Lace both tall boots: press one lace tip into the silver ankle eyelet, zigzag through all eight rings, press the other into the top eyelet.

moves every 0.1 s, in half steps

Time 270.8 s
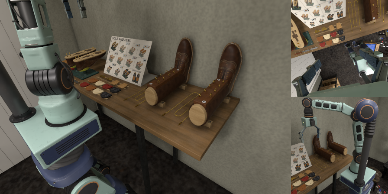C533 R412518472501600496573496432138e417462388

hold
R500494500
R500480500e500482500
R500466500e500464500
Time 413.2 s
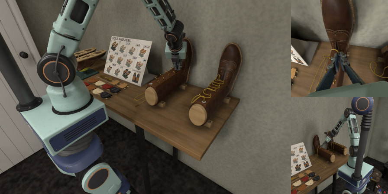C533 R537590467515580558596501473006e476470392

R500506500496500501500
R500508500494500502500
R500512500494500502500
R500516500492500503500
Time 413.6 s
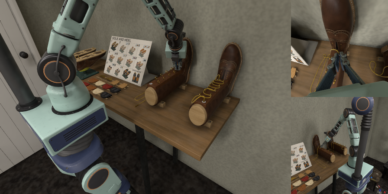C533 R537590467515582556596501473006e475470394

R500520500492500501500
R500522500492500501500
R499518498492500503500
R499520498
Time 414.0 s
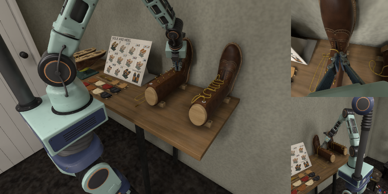C533 R537591467514584553596501473006e475470397

hold
hold
R500510500
R500500500
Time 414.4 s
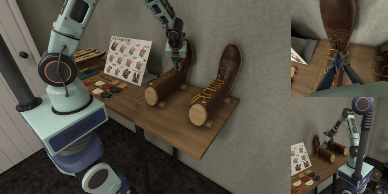C533 R537591467514584552596501473006e474470397

R500498500494500502500
hold
R500498500500500500500
hold
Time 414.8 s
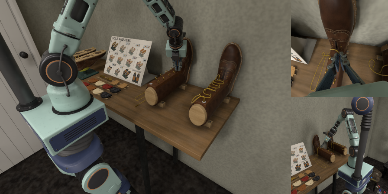C533 R537591467513585551596501473006e473470399

hold
R500498500500500500516
hold
hold
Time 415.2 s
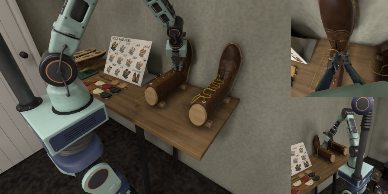C533 R537591467513585551596501473018e473470399

hold
hold
hold
R499494496
R497484492
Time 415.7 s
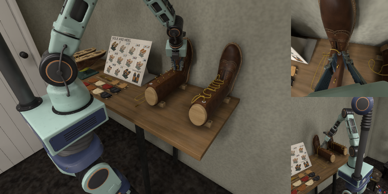C533 R537590467513585551596501473022e473469399

R495470487
R491454482
R481450475498504501504
R460458470493510505500
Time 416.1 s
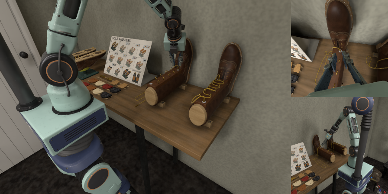C533 R534581462514586549596501470026e466464396

R432474465487516507500
R406488461482522510500
R389494456479528514500
R382496455477530514500
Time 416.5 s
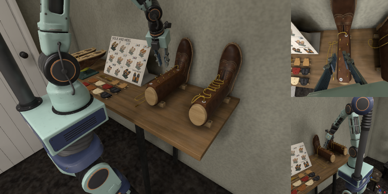C533 R516578454515592537590503456026e448457392

R380498453475530513500
R377502452476530515500
R387518455477528514500
R400542457477526512500
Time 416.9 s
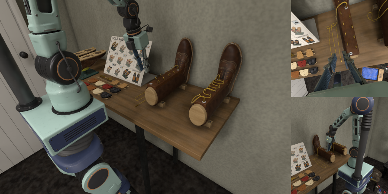C533 R487580443512598516576501435026e433453384

R424568465482518510500
R453592474
R474604481499502503500
R485602486
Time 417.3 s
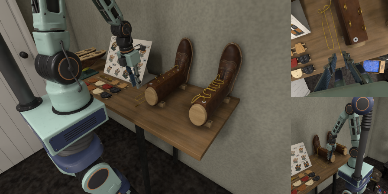C533 R478600437510599510572500431026e438455393

R490592491
R495584491
R495568493
R496546495
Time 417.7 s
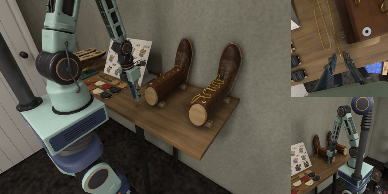C533 R477615436509599510572500431026e450462408

R497522499
hold
R500500500
hold
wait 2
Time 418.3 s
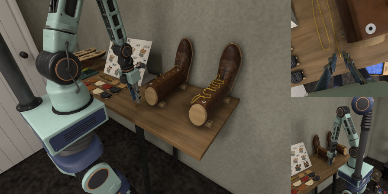C533 R476618435509599510572500431026e453464410

R505512502497500499492
R508524506
R509530507
R505526502
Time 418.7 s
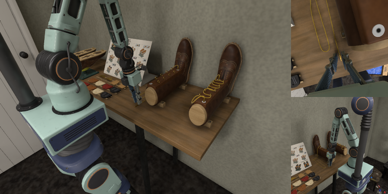C533 R477623436510599509572499431018e456467415

R503522501
R500518500
R500510500
R500506500
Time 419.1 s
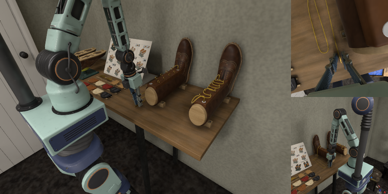C533 R478626436510599509572499431018e459470417

hold
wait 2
R500504500
R500502500500500500491
R500502500500500500482
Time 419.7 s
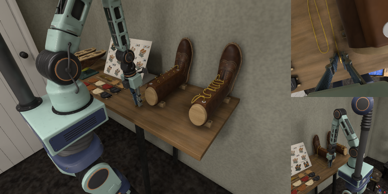C533 R478626436509599509572500431012e459470417

hold
hold
hold
hold
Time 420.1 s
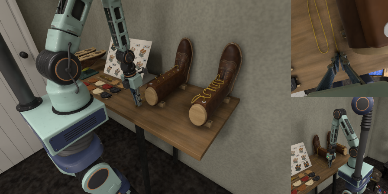C533 R478626436510599509572500431006e459470417

R500498500
R500486500
R501470502
R503446503
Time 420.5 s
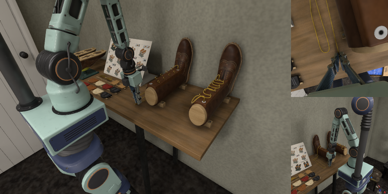C533 R478621437510599509572500431006e456467415

R505426507
R512416515
R519416525500502500500
R534416541497508503500
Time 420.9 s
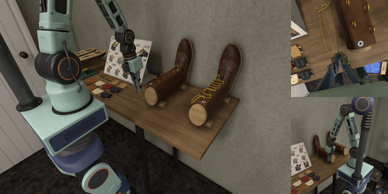C533 R480606440510599510572500430006e444458403

R548416557494514506500
R561422570493516509500
R567428576494516508500
R570430579496514506500
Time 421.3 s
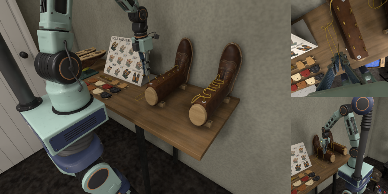C533 R494586456504600503562500422006e443459404

R570434579496514506500
R573440576496516506500
R573452570495518504500
R569468556499536498500
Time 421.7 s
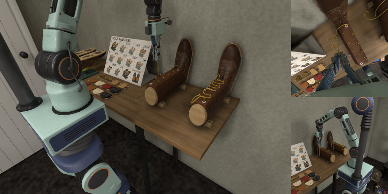C533 R510574472501600499551499414006e450465415

R563480546503556490500
R561490540504568488500
R564494537504570486500
R569498533502572487500
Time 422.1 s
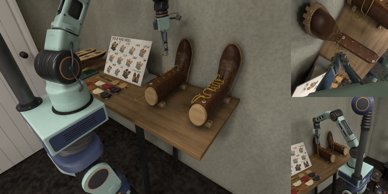C533 R524571480509600498502498400006e454472424

R569500522501572485500
R564502501496568478500
R555504476490564472500
R549506457486562467500
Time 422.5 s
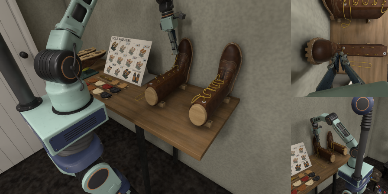C533 R537572479523596485453498412006e455481434

R539512444485556469500e471532544
R524520430491536480500e478510521
R510530426
R499542443
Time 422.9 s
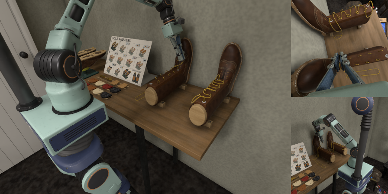C533 R542577464530592475435500424006e450483438

R491550469
R489546493498500501500
R492534503
R495518504
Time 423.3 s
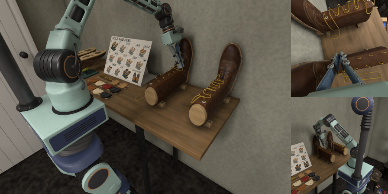C533 R540586462530592474435500424006e450484440

hold
hold
hold
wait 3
R494502506500504500500
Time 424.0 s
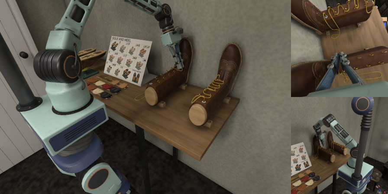C533 R539586462530592474434500425006e450484440

R487506511500508500500
R482508515500506500500
R481506517
R481506517
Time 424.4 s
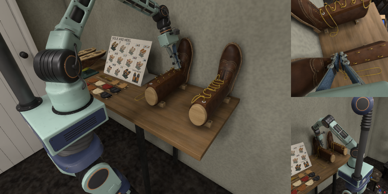C533 R536588466529592473432500427006e448486442

R481506517
R482508515
R484508514503500503500
R489508510510500511500
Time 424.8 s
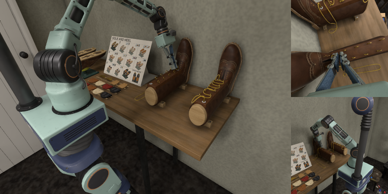C533 R532590469527593475432500427006e446486442

R497506503518500521500
R500506500524500526500
R500506500526500527500
R500504500523500524500
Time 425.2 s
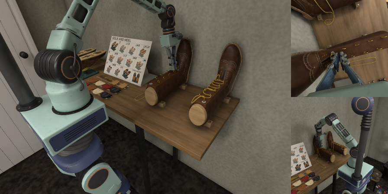C533 R531591469509599491432500427006e456483435

R500504500519500519500
R500502500510500511500
R500500500503500503510
R499500503500500500507
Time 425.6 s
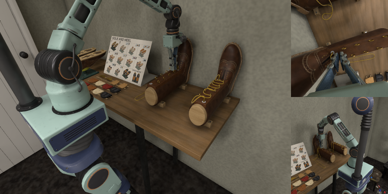C533 R531591469502600498432500427007e461482431

R500500500
hold
R500498500
R501482497503496501500
R503466497506492504503
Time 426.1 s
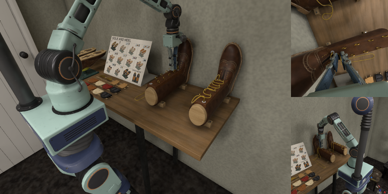C533 R531590469502600498433500426013e461481430

R493468505
R481480517501498502500
R470496528
R470510528
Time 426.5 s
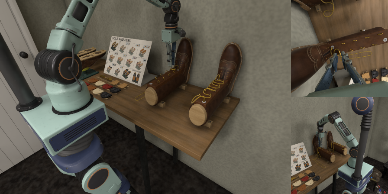C533 R529585472500600500435500424016e459479429

R484522514
R497526503
R503524497
R503520497
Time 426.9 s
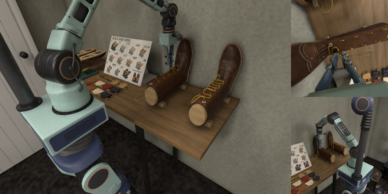C533 R526590474500600500434500424016e459480431

R502512499
hold
hold
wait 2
R500500500500500500484
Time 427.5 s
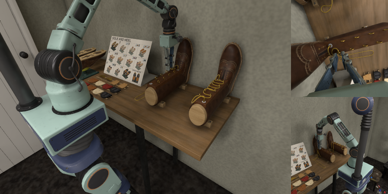C533 R526592474500600500434500424016e460481431

hold
hold
hold
hold
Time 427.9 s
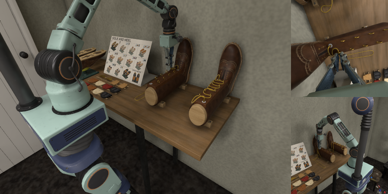C533 R526592474500600500434500424006e460481431

hold
R495500504
R485496512
R471490521500496500500
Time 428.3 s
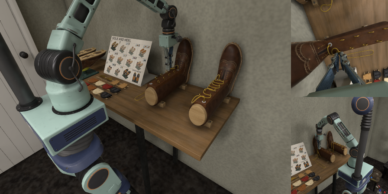C533 R525591475500600500434500424006e459481432

R461484527500488500500
R450472526500468500500
R441458519500438500500
R439448513498418501500
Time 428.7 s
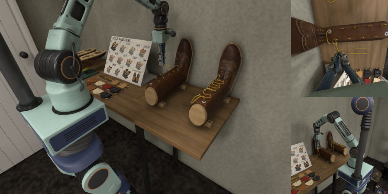C533 R514585480501600500457501410006e453476429

R438446509498414501500
R436446512498412501500
R438448509498412501500
R438446511499412503500
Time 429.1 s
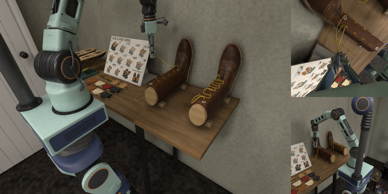C533 R501573483501600500522500402006e447468421

R438448511501412502500
R448456510500424500500
R465470504498442501500
R485486501498454501500
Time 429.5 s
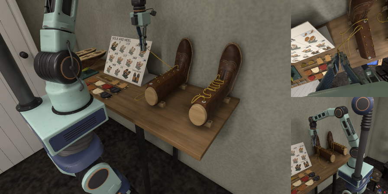C533 R489564484500600500571499430006e444463414

R505504496501458502500
R522518490500448500500
R539532484500430500500
R548540481500416500500
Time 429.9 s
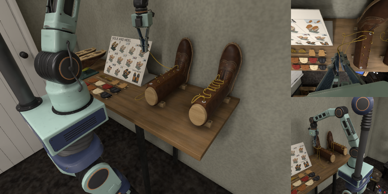C533 R494567482500600500594500465006e448464414

R551542478500412500500
R551540478499410498500
R550540478499410498500
R550540478501410497500
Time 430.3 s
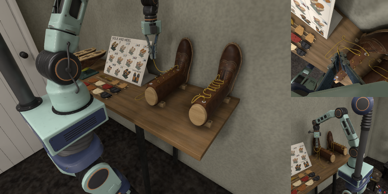C533 R505576478500600499595501531006e457468414

R551538476502410499500
R551532471500428500500
R552526467499458498500
R552520462499482498500
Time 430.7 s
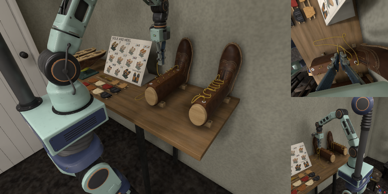C533 R516584471500600500567500574006e466471412

R550514457
R545510461
R534508471
R519504483
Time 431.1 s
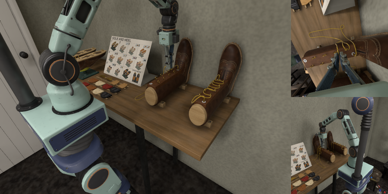C533 R526586463500600500566500575006e471472409

hold
hold
hold
hold
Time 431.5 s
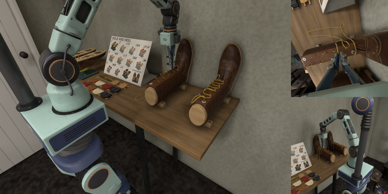C533 R526586463500600500566500575006e471472409

hold
hold
hold
hold
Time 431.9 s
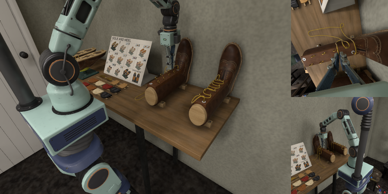C533 R526586463500600500566500575006e471472409

R501510502
R499522504
R499526504
R499524503
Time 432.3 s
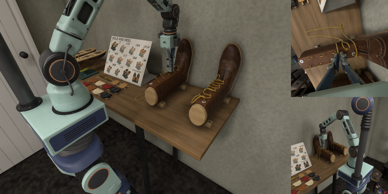C533 R526591463500600500566500575006e472474410

R498514501
R500504500501498502510
R500500500501498502507
R500500500
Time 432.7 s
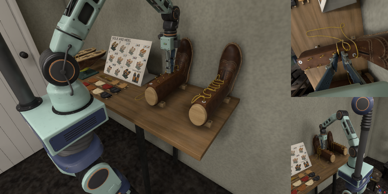C533 R526592463499600500565501576013e473475410

hold
R500496500
R502478499
R502460499500500500503
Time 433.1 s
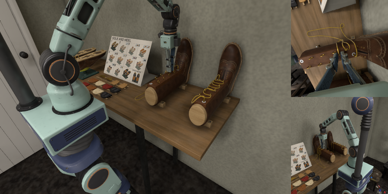C533 R526588463499600500565500576013e473474410

R491462505
R480478516
R470498528
R466514529
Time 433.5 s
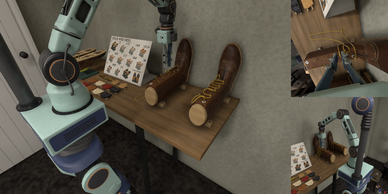C533 R521585467499600500565500576016e470472410

R481528517
R497536503
R505532496
R505522496e501506508
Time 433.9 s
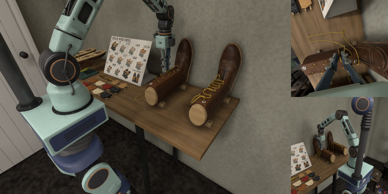C533 R520591468499600500565501576016e471474412

R501512497
hold
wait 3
R500502500
R500500500500500500484
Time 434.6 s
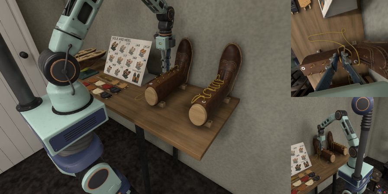C533 R521592468499600500565501576016e470474413

hold
hold
hold
hold
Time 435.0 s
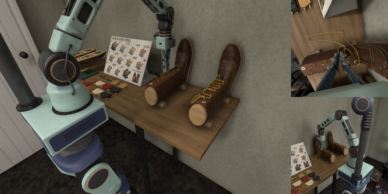C533 R521592468500600500565501576006e470474413

hold
R500498500503500501500
R503494501506500506500
R507488502514500514500
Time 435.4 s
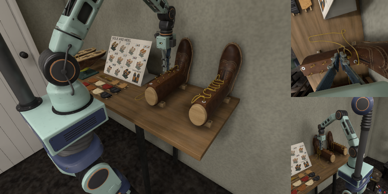C533 R521591468496600503565500576006e471474412

R509484501519500523500
R513482500521500524500
R516486497517500517500
R518494491510500511500
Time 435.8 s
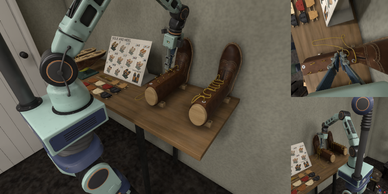C533 R524588468481597516565500576006e479476405

R515502488
R516506486
R518508485
R516508486497500497500
